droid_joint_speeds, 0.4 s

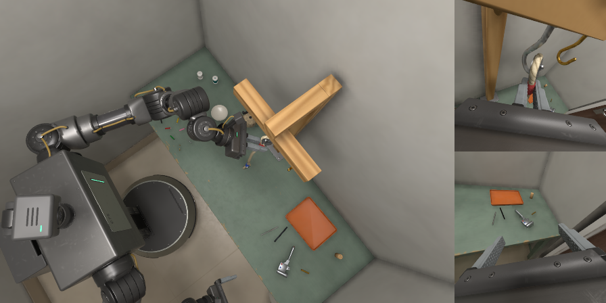R joints -39 24 52 143 -48 -42 -137, 325 -524 230, 81 -30 -50, -8 -91 41, 110. L joints 81 -6 -32 83 -81 -53 -66, 649 -119 555, 68 -59 -44, -56 -80 21, 12. Torso joints 801. Base. Camera 454 -224 1410, 10 17 -98, 85 -53 0

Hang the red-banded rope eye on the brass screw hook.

[0.02, -0.01, -0.01, -0.02, 0.00, -0.01, -0.03, 0.00, 0.27, 0.11, -0.41, 0.06, 0.03, 0.32, 0.50, 1.00, 0.004, 0.001, 0.000, 0.000]
